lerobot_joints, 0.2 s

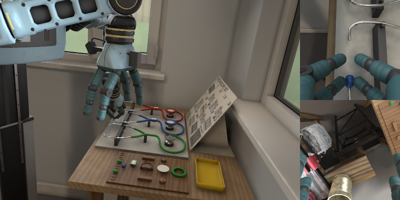R joints 81 17 -67 74 -104 107 144, 535 -68 334, 0 0 -100, 0 100 0, 112, tips 19 -66 131, 19 66 131, -19 66 131, -19 -66 131. L joints 28 91 -95 132 -146 73 93, 127 428 55, -22 42 -88, 89 46 0, 10, tips 19 13 131, 19 -13 130, -19 -13 131, -19 13 131. Torso joints 846. Base. Camera 868 -474 522, -49 81 -31, 83 54 9
{"right_j1.pos": 81.3, "right_j2.pos": 16.7, "right_j3.pos": -66.8, "right_j4.pos": 74.4, "right_j5.pos": -104.2, "right_j6.pos": 107.3, "right_j7.pos": 143.9, "right_grip.pos": 100, "right_thumb_x.pos": 18.6, "right_thumb_y.pos": -65.8, "right_thumb_z.pos": 131.2, "right_index_x.pos": 18.6, "right_index_y.pos": 65.7, "right_index_z.pos": 131.2, "right_middle_x.pos": -18.6, "right_middle_y.pos": 65.7, "right_middle_z.pos": 131.2, "right_ring_x.pos": -18.6, "right_ring_y.pos": -65.7, "right_ring_z.pos": 131.2, "left_j1.pos": 27.6, "left_j2.pos": 91.2, "left_j3.pos": -95.2, "left_j4.pos": 131.7, "left_j5.pos": -146.0, "left_j6.pos": 73.4, "left_j7.pos": 92.6, "left_grip.pos": 9, "left_thumb_x.pos": 18.7, "left_thumb_y.pos": 13.4, "left_thumb_z.pos": 130.7, "left_index_x.pos": 18.6, "left_index_y.pos": -12.7, "left_index_z.pos": 130.3, "left_middle_x.pos": -18.6, "left_middle_y.pos": -13.3, "left_middle_z.pos": 130.6, "left_ring_x.pos": -18.6, "left_ring_y.pos": 12.9, "left_ring_z.pos": 130.5, "t1.pos": 845.5, "forward.pos": 0.0, "left.pos": 0.0, "turn_left.pos": 0.0}

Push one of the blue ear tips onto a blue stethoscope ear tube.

{"right_j1.pos": 81.3, "right_j2.pos": 16.7, "right_j3.pos": -66.8, "right_j4.pos": 74.5, "right_j5.pos": -104.2, "right_j6.pos": 107.3, "right_j7.pos": 143.9, "right_grip.pos": 100, "right_thumb_x.pos": 18.6, "right_thumb_y.pos": -65.8, "right_thumb_z.pos": 131.2, "right_index_x.pos": 18.6, "right_index_y.pos": 65.7, "right_index_z.pos": 131.2, "right_middle_x.pos": -18.6, "right_middle_y.pos": 65.7, "right_middle_z.pos": 131.2, "right_ring_x.pos": -18.6, "right_ring_y.pos": -65.7, "right_ring_z.pos": 131.2, "left_j1.pos": 27.2, "left_j2.pos": 90.7, "left_j3.pos": -95.5, "left_j4.pos": 130.8, "left_j5.pos": -146.5, "left_j6.pos": 72.8, "left_j7.pos": 93.0, "left_grip.pos": 15, "left_thumb_x.pos": 18.7, "left_thumb_y.pos": 16.6, "left_thumb_z.pos": 131.1, "left_index_x.pos": 18.6, "left_index_y.pos": -16.1, "left_index_z.pos": 130.9, "left_middle_x.pos": -18.6, "left_middle_y.pos": -15.9, "left_middle_z.pos": 131.5, "left_ring_x.pos": -18.6, "left_ring_y.pos": 16.7, "left_ring_z.pos": 131.4, "t1.pos": 845.5, "forward.pos": 0.0, "left.pos": -0.1, "turn_left.pos": 0.0}
